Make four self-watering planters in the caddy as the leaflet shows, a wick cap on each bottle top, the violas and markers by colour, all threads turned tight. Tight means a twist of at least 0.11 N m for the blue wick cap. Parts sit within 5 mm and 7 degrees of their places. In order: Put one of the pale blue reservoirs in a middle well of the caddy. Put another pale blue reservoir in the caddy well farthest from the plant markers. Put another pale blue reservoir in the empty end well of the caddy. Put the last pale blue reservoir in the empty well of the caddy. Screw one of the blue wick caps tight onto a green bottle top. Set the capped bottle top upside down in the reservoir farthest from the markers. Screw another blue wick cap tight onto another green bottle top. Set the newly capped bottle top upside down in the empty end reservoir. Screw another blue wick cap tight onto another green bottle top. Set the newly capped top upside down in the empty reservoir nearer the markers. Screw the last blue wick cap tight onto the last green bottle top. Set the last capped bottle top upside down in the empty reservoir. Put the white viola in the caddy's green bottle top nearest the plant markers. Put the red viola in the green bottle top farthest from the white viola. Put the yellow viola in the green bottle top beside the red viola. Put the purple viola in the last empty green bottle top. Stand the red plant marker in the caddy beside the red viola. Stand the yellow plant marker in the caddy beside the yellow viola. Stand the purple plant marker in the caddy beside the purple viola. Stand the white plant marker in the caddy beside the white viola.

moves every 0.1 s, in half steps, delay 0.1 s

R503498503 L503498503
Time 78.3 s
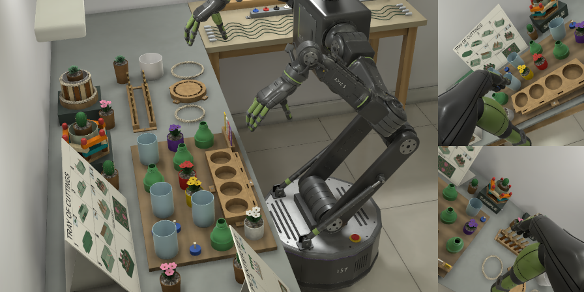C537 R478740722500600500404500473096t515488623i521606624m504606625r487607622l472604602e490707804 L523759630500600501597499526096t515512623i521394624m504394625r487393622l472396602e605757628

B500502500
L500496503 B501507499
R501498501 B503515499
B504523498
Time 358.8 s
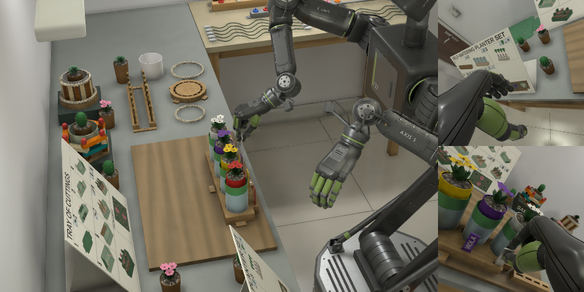C537 R503798665472595487405471487000t515540624i516553626m507544564r490542557l478541552e539718740 L555763555500600500575500566066t515494625i521413626m504412626r488412622l473411609e639738539

R505492503498500501500
R507488504497500505500
R514494503496502516500
R521502505494504525500
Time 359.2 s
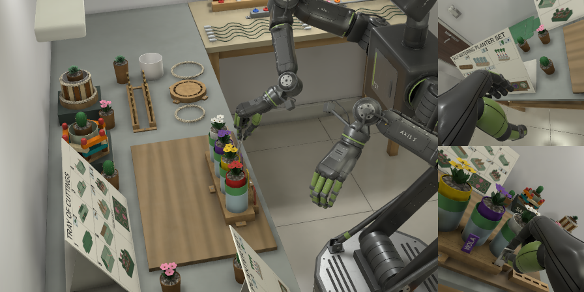C537 R503796665469594485406467487000t515540624i516553626m507544564r490542557l478541552e540718740 L555763555500600500575500566066t515494625i521413626m504412626r488412622l473411609e639738539

R526506504492504531500e488524464
R526508504493502535500e499480409
R526508504493502537500e515450353
R522502501494506534500t502508498e513478371
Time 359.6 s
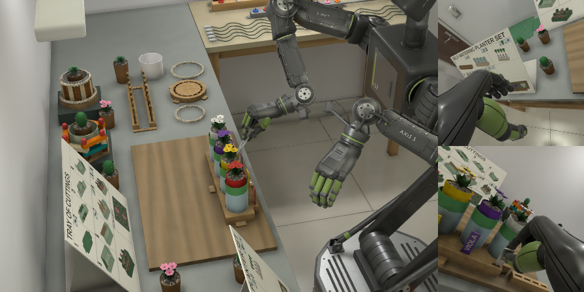C537 R508798666447583482417445491000t515540624i516553626m507544564r490542557l478541552e538719731 L555763556500600500575500566066t515494625i521413626m504412626r488412622l473411609e639738539

R514498501497506520500e506506434
Re500508482
R501500506
R501498504500500500500
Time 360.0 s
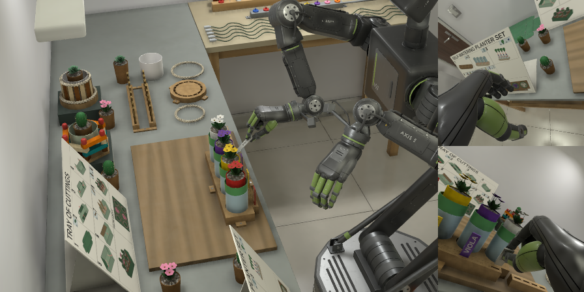C537 R510798665437575482424435495000t515540624i516553626m507544564r490542557l478541552e539717714 L555763555500600500575500567066t515494625i521413626m504412626r488412622l473411609e639739539

R502498500
hold
hold
hold
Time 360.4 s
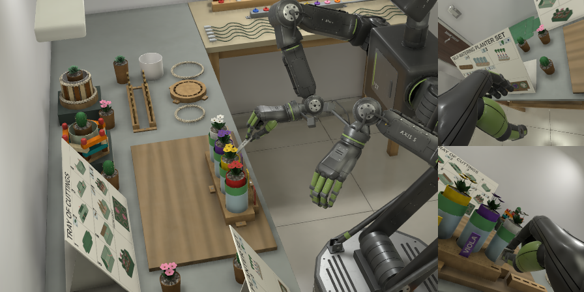C537 R510798665437575482424435494000t515540624i516553626m507544564r490542557l478541552e539717714 L555763555500600500575500566066t515494625i521413626m504412626r488412622l473411609e639738539

hold
R503498503500500502500
hold
hold
hold
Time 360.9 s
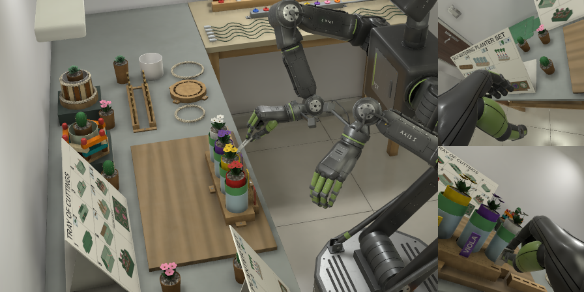C537 R510798665436575482425435494000t515540624i516553626m507544564r490542557l478541552e539717713 L555763555500600500575500566066t515494625i521413626m504412626r488412622l473411609e639738539

L501500502
R501496502e502502500 L501506502e500508500
Re505502505 L501514502e500518500
Re508504508 L503522503e500528500
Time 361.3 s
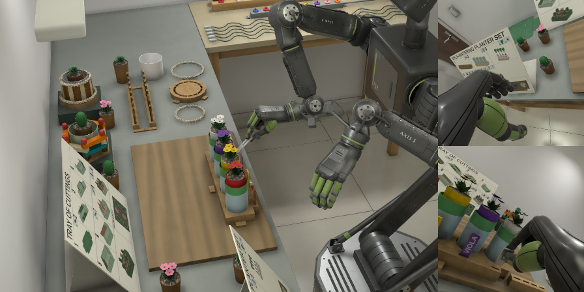C537 R510798665436575482425434495000t515540624i516553626m507544564r490542557l478541552e539717713 L555764555500600500575500566066t515494625i521413626m504412626r488412622l473411609e639739539

Re512504511 L503528503e500534500
Re513504513 L501532502e500536500
Re513506513 L501532502e500536500
R500498502e513506513 L501530502e500534500
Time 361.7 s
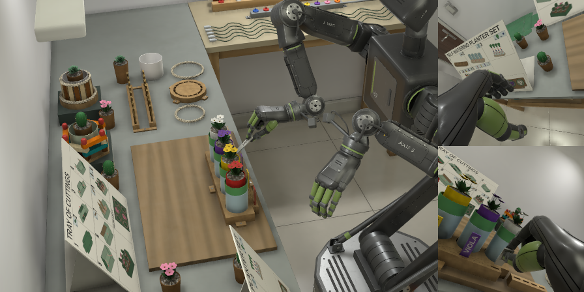C537 R510798665436575482425435494000t515540624i516553626m507544564r490542557l478541552e542718716 L555771555500600500575500567066t515494625i521413626m504412626r488412622l473411609e639746539

Re512506511 L501528502e500530500
Re510506509 L500520502e500524500
L501514502e500516500
hold
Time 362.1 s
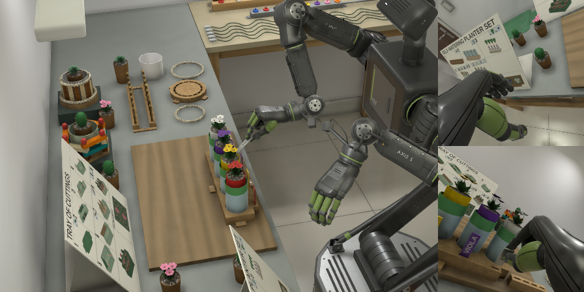C537 R510798665436575482425435494000t515540624i516553626m507544564r490542557l478541552e544719719 L555777555500600500575500566066t515494625i521413626m504412626r488412622l473411609e639753539

hold
hold
hold
hold
R498498501499500494500e496504524
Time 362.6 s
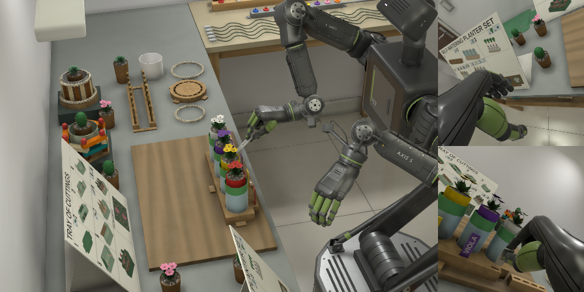C537 R510798665436575482425435494000t515540624i516553626m507544564r490542557l478541552e544719719 L555778555500600500575500566066t515494625i521413626m504412626r488412622l473411609e639753539

R494498501501498486500e495506546
R491496502502498482500
R491494502501498480500e503496546
R492496500501498480500e498508551
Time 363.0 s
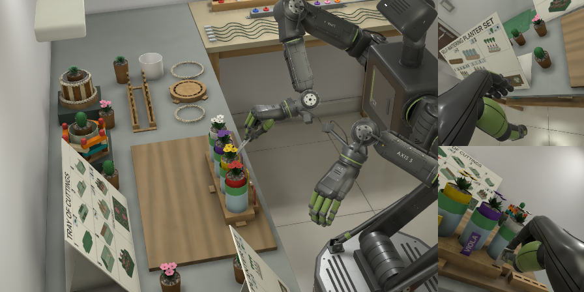C537 R509798665445581482418443493000t515540624i516553626m507544564r490542557l478541552e544719726 L555778555500600500575500566066t515494625i521413626m504412626r488412622l473411609e639754539

R492496500502498482500e495516546
R496496501500498490500
hold
L501498502
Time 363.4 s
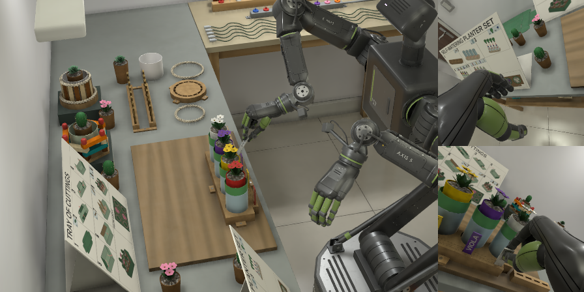C537 R507798665454587482413452491000t515540624i516553626m507544564r490542557l478541552e544721735 L555778555500600500575500566066t515494625i521413626m504412626r488412622l473411609e639754539

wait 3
R501500504
hold
R501500504
hold
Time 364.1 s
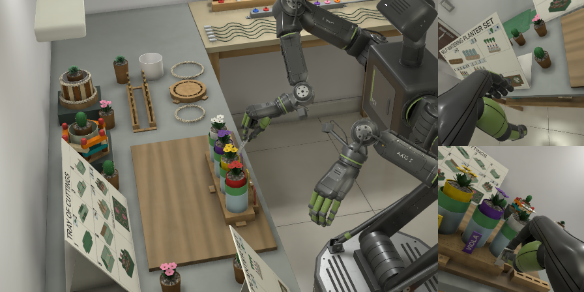C537 R507798665454587482413452492000t515540624i516553626m507544564r490542557l478541552e544721736 L555778555500600500575500566066t515494625i521413626m504412626r488412622l473411609e639754539

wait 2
R500498502
R496498501
hold
R498500501
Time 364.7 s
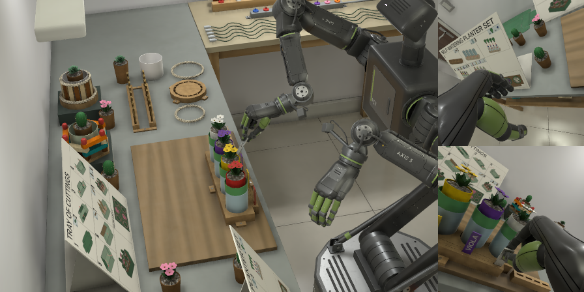C537 R507798665454587482413452492000t515540624i516553626m507544564r490542557l478541552e544721736 L555778555500600500575500566066t515494625i521413626m504412626r488412622l473411609e639754539

hold
R499500504
R499500504
R500500502
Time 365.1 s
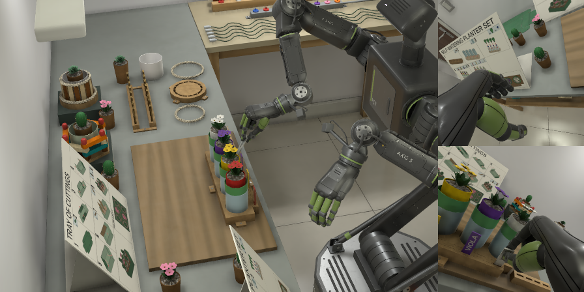C537 R506798665454587482413452492000t515540624i516553626m507544564r490542557l478541552e544722736 L555778555500600500575500566066t515494625i521413626m504412626r488412622l473411609e639754539

R500500502
R500500502
hold
R500502502
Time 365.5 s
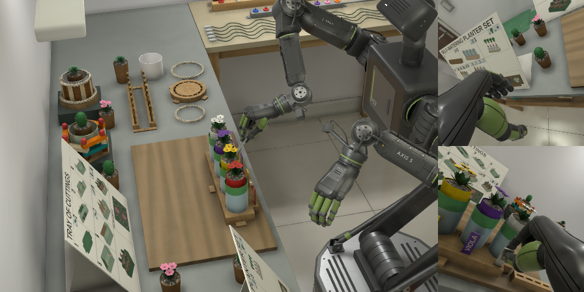C537 R506799665454587482413452492000t515540624i516553626m507544564r490542557l478541552e544722736 L555778555500600500575500566066t515494625i521413626m504412626r488412622l473411609e639754539

hold
R501498502
hold
hold
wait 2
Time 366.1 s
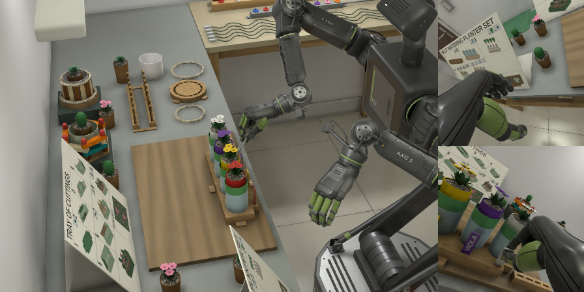C537 R506799665454587482413452492000t515540624i516554626m507544564r490542557l478541552e544722736 L555778555500600500575500566066t515494625i521413626m504412626r488412622l473411609e639754539

hold
R503500503
hold
R504500501
R504500501
R504500501
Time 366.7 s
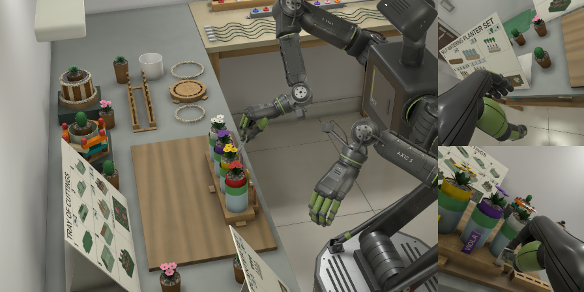C537 R506799665454587482413452492000t515540624i516554626m507544564r490542557l478541552e543722736 L555778555500600500575500566066t515494625i521413626m504412626r488412622l473411609e639754539

R504498501
hold
R501500502
hold
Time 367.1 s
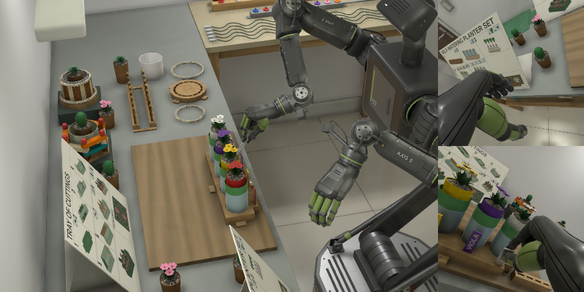C537 R507799665454587482413452492000t515540624i516554626m507544564r490542557l478541552e543722735 L555778555500600500575500566066t515494625i521413626m504412626r488412622l473411609e639754539

R500500502
hold
R500500502
hold
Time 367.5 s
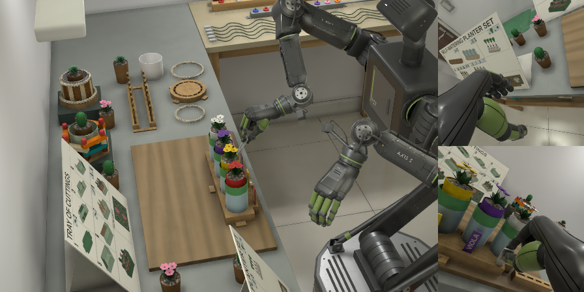C537 R506799665454587482413452492000t515540624i516553626m507544564r490542557l478541552e543723735 L555778555500600500575500566066t515494625i521413626m504412626r488412622l473411609e639754539

R501500502
hold
hold
R500500502
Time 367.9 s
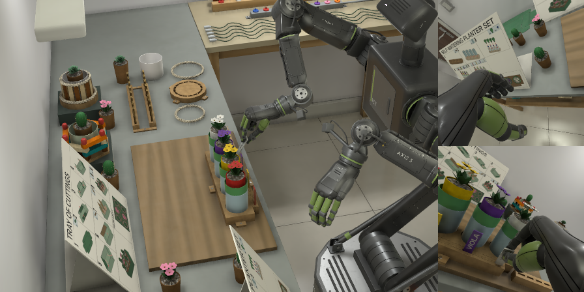C537 R506800665454587482413452492000t515540624i516553626m507544564r490542557l478541552e543723735 L555778555500600500575500566066t515494625i521413626m504412626r488412622l473411609e639754539

R495500503499500494500
R491498504499498487500e501506529
R488496505498498483500e500512541
R486498507496498481500e502514542
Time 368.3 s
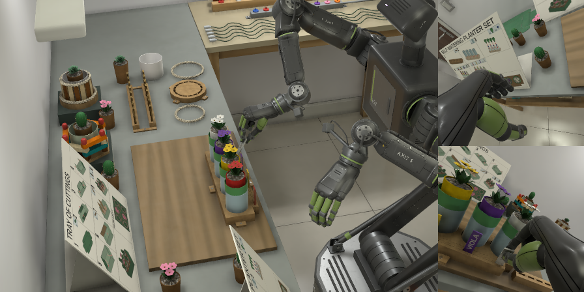C537 R505799665459589481410457491000t515540624i516554626m507544564r490542557l478541552e543723738 L555778555500600500575500566066t515494625i521413626m504412626r488412622l473411609e639754539

R486498507495498480500e503514538
R486498505494498482500e502514533
R488498505494496484500e502516527
R488500505492496490500e502516527
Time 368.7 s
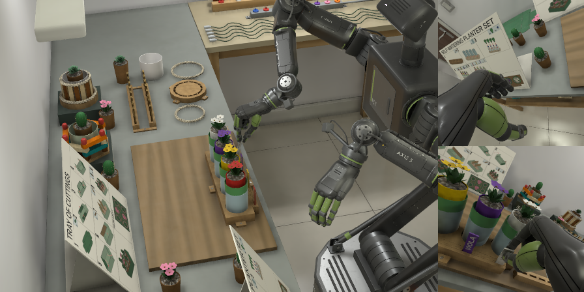C537 R503799666472593477405470491000t515540624i516554626m507544564r490542557l478541552e544726746 L555778555500600500575500566066t515494625i521413626m504412626r488412622l473411609e639754539

R490502508490498498500
R492502508490498500500
R494502507492498500500
R494506507493498502500
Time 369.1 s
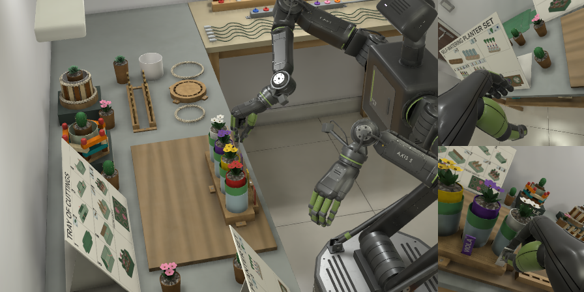C537 R501800667476593471404472491000t515540624i516554626m507544564r490542557l478541552e544729752 L555778555500600500575500566066t515494625i521413626m504412626r488412622l473411609e639754539

R495508505493498504500
R497508505492498506500e496530517
R497508505495500505500e496528517
R499508504497500503500e496524509
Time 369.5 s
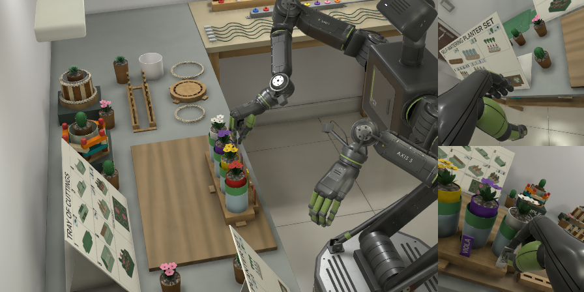C537 R499802667474590466405469491000t515540624i516554626m507544564r490542557l478541552e544734755 L555778555500600500575500566066t515494625i521413626m504412626r488412622l473411609e639754539

R500508502e497520505
R500510502498500501500
R500506502
R501502502500500502500
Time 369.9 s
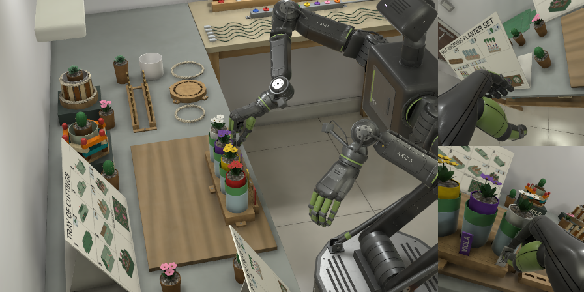C537 R499804667472589465406467491000t516540624i516554626m507544564r490542557l478541552e543739757 L555778555500600500575500566066t515494625i521413626m504412626r488412622l473411609e639754539

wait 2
Rt502506498
Rt501503499i501496499
Rt500499500i500501500
Rt500498500i500502500
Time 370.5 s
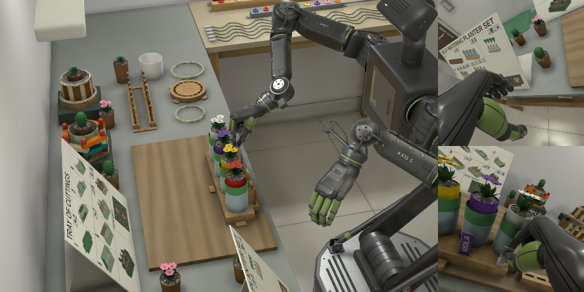C537 R499804667472589465406467491000t516540624i516554626m507544564r490542557l478541552e543739757 L555778555500600500575500566066t515494625i521413626m504412626r488412622l473411609e639754539

Rt500495500i499504500
Rt500492500i499508499m500500502r500500502l500500502
Ri499506499m500499505r500499504
Rt499497500m500500504r500499503l501497504
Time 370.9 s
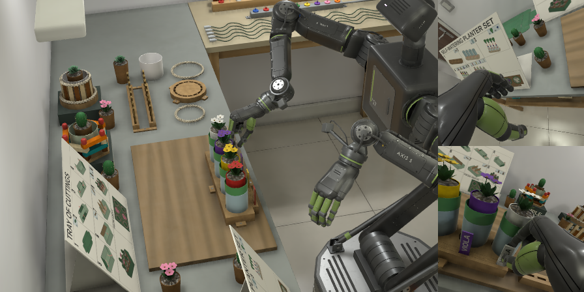C537 R499804667472589465406467491003t516534624i516559626m507544565r490542558l478541553e543739757 L555778555500600500575500566066t515494625i521413626m504412626r488412622l473411609e639754539

Ri500501500m500498504r500497504l500499503
R501496502m500499504r500498504l500500503
R503492503l500500503
R507480504
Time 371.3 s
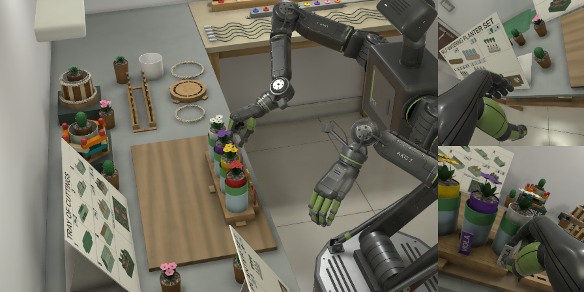C537 R499804667472589465406467491004t515532624i516561625m507542571r490539563l478540557e543739757 L555778555500600500575500566066t515494625i521413626m504412626r488412622l473411609e639754539

R513464507m499501502r500501501
R524448512502500500500r500501501l501500501
R538436520504500499500r500501501l501500501
R544430529512500501500m500501501
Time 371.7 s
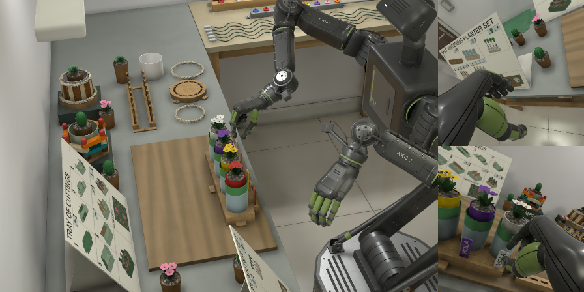C537 R503796669472590466406467491005t515532624i516562625m506543573r490540565l479539559e545735759 L555778555500600500575500566066t515494625i521413626m504412626r488412622l473411609e639754539

R546430540522500501500r500500501
R542432545528500503500
R536434546533500502500e547434511
R527446540529500501500e541444508
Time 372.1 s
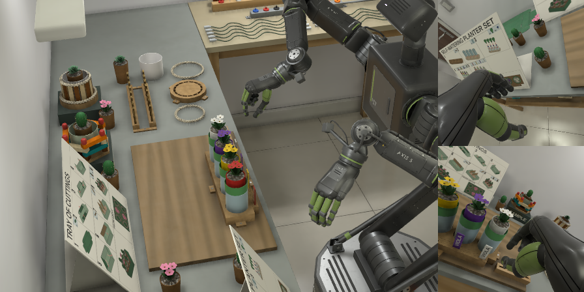C537 R511783677471593478406467487005t515532624i516562625m506544574r490540566l479539560e554723764 L555778555500600500575500566066t515494625i521413626m504412626r488412622l473411609e639754539

R520462529520498501500e532462506
R510478517512500501500e516482502
Re504494499
hold
